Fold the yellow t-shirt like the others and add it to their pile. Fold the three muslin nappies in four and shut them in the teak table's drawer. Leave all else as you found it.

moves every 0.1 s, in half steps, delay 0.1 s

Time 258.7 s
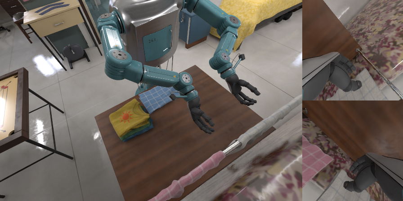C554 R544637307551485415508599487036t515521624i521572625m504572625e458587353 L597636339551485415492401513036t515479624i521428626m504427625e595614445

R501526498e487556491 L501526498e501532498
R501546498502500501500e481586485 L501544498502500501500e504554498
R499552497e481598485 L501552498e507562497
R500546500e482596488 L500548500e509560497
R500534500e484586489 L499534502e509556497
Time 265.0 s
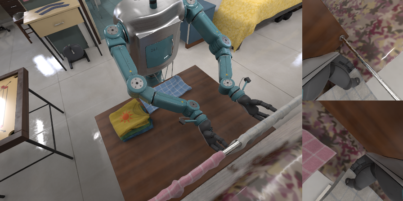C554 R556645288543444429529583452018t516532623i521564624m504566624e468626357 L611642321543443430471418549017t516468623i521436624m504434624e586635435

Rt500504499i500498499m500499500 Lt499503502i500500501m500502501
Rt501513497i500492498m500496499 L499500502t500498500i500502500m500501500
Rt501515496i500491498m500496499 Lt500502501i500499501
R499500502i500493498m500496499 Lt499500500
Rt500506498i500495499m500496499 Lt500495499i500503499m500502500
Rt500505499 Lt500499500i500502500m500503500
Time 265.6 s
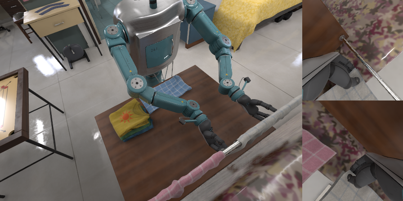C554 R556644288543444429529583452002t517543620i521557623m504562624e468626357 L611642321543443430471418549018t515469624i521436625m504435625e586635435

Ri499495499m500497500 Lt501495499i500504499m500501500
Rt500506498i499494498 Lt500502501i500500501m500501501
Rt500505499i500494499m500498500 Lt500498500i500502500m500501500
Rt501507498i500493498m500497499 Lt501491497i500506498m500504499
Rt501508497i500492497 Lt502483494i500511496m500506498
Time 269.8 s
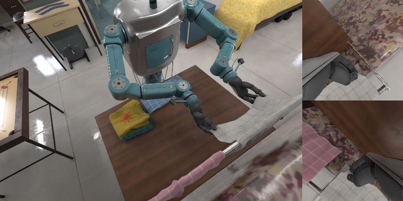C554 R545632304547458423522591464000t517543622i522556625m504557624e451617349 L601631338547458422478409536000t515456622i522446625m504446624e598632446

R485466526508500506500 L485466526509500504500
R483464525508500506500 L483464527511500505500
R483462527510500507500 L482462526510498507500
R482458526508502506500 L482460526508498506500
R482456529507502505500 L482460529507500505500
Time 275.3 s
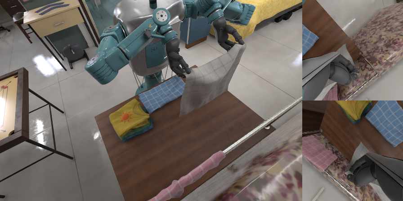C554 R523592340552500415500600500000t517543622i522556625m504557624e444585347 L579593375552500415500400500000t515456622i522446625m504447624e606598443

hold
hold
hold
hold
hold
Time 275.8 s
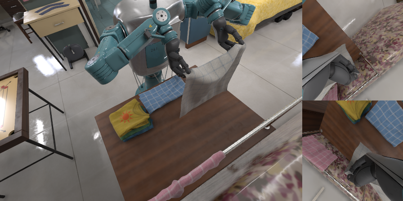C554 R523592340552500415500600500000t517543622i522556625m504557624e444585347 L579593375552500415500400500000t515456622i522446625m504447624e606598443

hold
hold
hold
hold
hold
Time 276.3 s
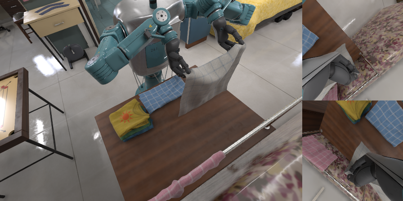C554 R523592340552500415500600500000t517543622i522556625m504557624e444585347 L579593375552500415500400500000t515456622i522446625m504447624e606598443

hold
hold
hold
hold
hold
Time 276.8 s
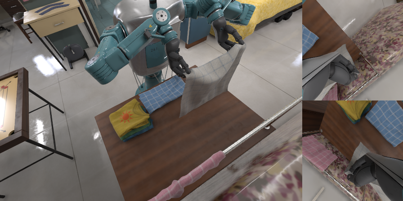C554 R523592340552500415500600500000t517543622i522556625m504557624e444585347 L579593375552500415500400500000t515456622i522446625m504447624e606598443

hold
hold
hold
B497500500
B488499500
B476498500
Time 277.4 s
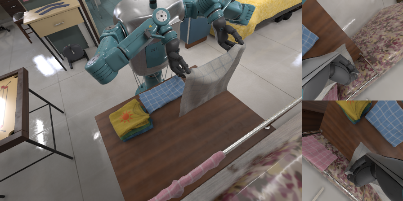C554 R523593341552500415500600500000t517543622i522556625m504557624e444585347 L579593375552500415500400500000t515456622i522446625m504447624e606598443

B464497500
B454497500
B446496500
B440496500
B438495500
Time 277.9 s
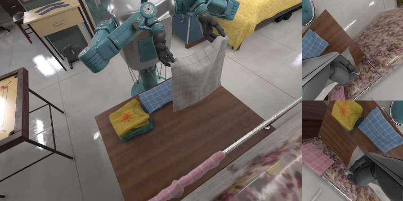C554 R509593360552500415500600500000t517543622i522556625m504557624e432585364 L565593395552500415500400500000t515456622i522446625m504447624e593598460

B438495500
B440496501
B444496500
B452496500
B461497500
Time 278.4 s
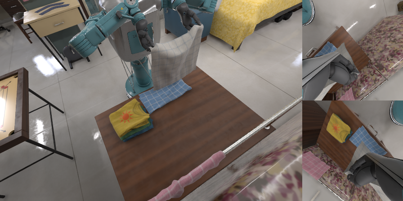C554 R489592388552499415500600499000t517543622i522556625m504557624e413585391 L545592422552499415500400501000t515456622i522446625m504447624e574598488

B472498500
B484499500
hold
hold
hold
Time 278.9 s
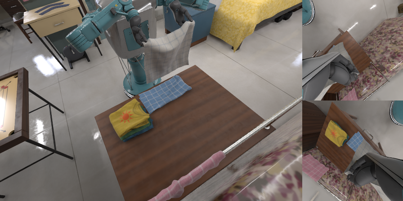C554 R483592396552500415500600500000t517543622i522556625m504557624e405585402 L539593430552500415500400500000t515456622i522446625m504447624e566598499

hold
hold
hold
hold
hold
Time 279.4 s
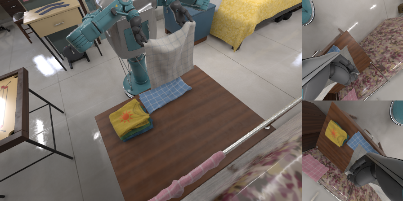C554 R483593396552500415500600500000t517543622i522556625m504557624e405585402 L539593430552500415500400500000t515456622i522446625m504447624e566598498

hold
hold
hold
hold
hold
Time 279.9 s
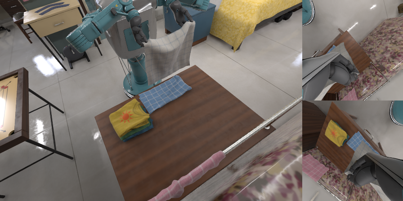C554 R483592396552500415500600500000t517543622i522556625m504557624e405585402 L539593430552500415500400500000t515456622i522446625m504447624e566598498

hold
hold
hold
hold
hold
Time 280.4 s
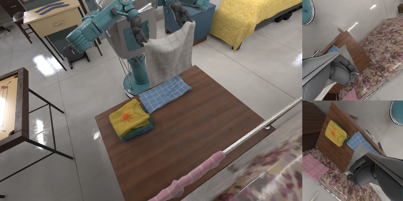C554 R483592396552500415500600500000t517543622i522556625m504557624e405585402 L539593430552500415500400500000t515456622i522446625m504447624e566598498

hold
hold
hold
hold
hold
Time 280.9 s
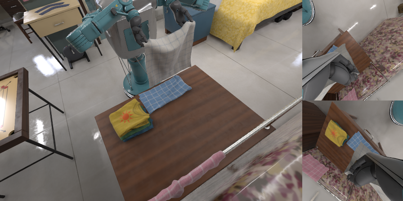C554 R483592396552500415500600500000t517543622i522556625m504557624e405585402 L539593430552500415500400500000t515456622i522446625m504447624e566598498

hold
hold
hold
hold
hold
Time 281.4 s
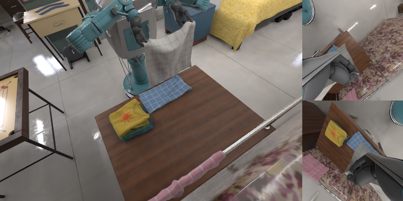C554 R483592396552500415500600500000t517543622i522556625m504557624e405585402 L539593430552500415500400500000t515456622i522446625m504447624e566598498

hold
hold
hold
hold
hold
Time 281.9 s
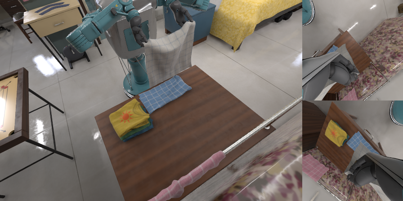C554 R483592396552500415500600500000t517543622i522556625m504557624e405585402 L539593430552500415500400500000t515456622i522446625m504447624e566598498

hold
hold
hold
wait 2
R500506500 L499506502
R500512500498500499500e493496500 L499512502498500499500e506496509
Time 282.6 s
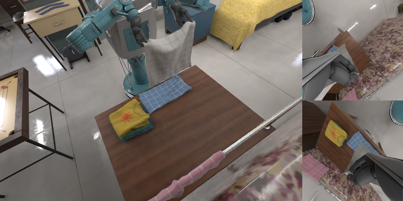C554 R483592396552500415500600500000t517543622i522556625m504557624e405585402 L539593430552500415500400500000t515456622i522446625m504447624e566598498

R498518499e490492500 L499516502e508494513
R498518499498500499500e490494500 L499518502498500499500e506494512
R498520499e494502498 L499520502498500499500e506498512
R498522499498500499500 L499522502e506496512
R500524500 L499524502498500499500e506498512
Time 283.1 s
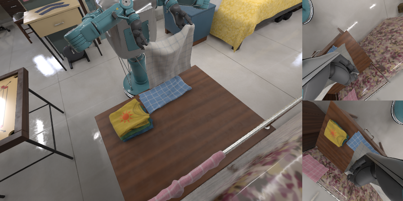C554 R483597396552498415501600498000t517543622i522556625m504557624e403585402 L539597431552498415499400502000t515456622i522446625m504447624e568598501

R500526500498500499500 L500524500e506502509
R500526500497500498500 L500526500498500499500
R501528498 L501528498498500499500
R506528492 L506528492498500499500
R510528482 L511528484
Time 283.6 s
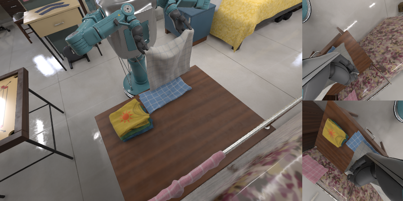C554 R483603396552495415502600496000t517543622i522556625m504557624e403589402 L539603431552496415498400503000t515456622i522446625m504447624e569599503

R517530473 L517530475
R520530468 L522530469
R520530468502500501500 L523530467502500501500
R519532469503500502500 L520532468503500502500
R520532470503500502500 L519532469505502503500
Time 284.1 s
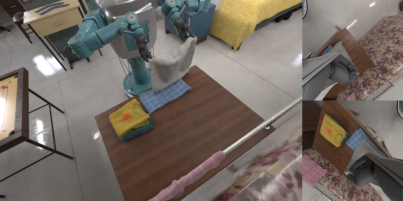C554 R487611389552496415502600497000t517543622i522556625m504557624e403593401 L543611424552496415498400503000t515456622i522446625m504447624e569604504

R520534470505500503500 L519534469505502503500
R520534470505500503500e506526499 L520536470505500503500
R518536471505500503500 L518534471505500503500
R518536471505500503500 L518534471505500503500
R517534473 L518534471503500502500e492522494
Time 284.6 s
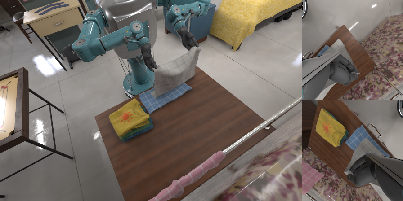C554 R492620380552501414499600501000t517543622i522556625m504557624e405599401 L548620416552501415501400499000t515456622i522446625m504447624e568607503

R517532473504498501500 L519534472503500502500
R518534474506498502500 L518534474505500503500
R517532475505500503500 L518532474
R516532477503500502500 L515532474503500502500
R513530477503500502500 L514530476503502502500
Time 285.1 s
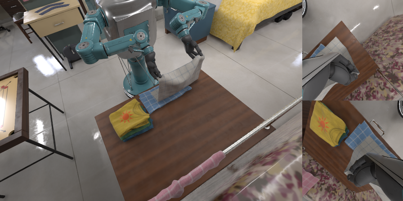C554 R497629373552506415497600505000t517543622i522556625m504557624e407603402 L553629408552505415503400495000t515456622i522446625m504447624e567612501

R512528479503500502500 L513528477503502502500
R512526482503500502500 L514526480503500502500
R512526482 L512524482
R510522482502500501500 L511522484503500502500
R509518487502500501500 L507520486
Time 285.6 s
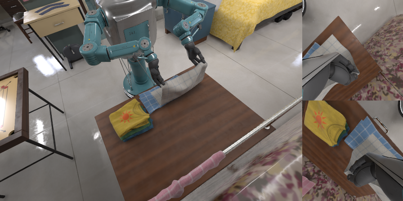C554 R500637368552509415495600507000t517543622i522556625m504557624e410606402 L557637402552509415505400493000t515456622i522446625m504447624e565614499

R505510493502500501500 L506512492
R501504498
hold
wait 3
R501500498 L501498498
hold
